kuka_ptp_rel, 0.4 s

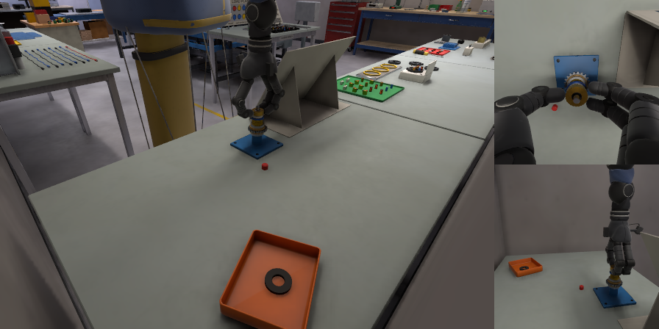R joints 111 -11 137 128 44 -6 103, 518 -436 108, -1 0 -100, 47 88 0, 35, tips 0 -30 158, 15 28 160, -15 28 160. Torso joints 846. Base. Camera 772 -1141 425, -31 77 -55, 93 38 0

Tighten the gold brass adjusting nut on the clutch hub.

PTP_REL {A1 -1.97, A2 -1.87, A3 -2.74, A4 -0.24, A5 3.50, A6 -0.44, A7 -40.21}
GRIP(34.8)
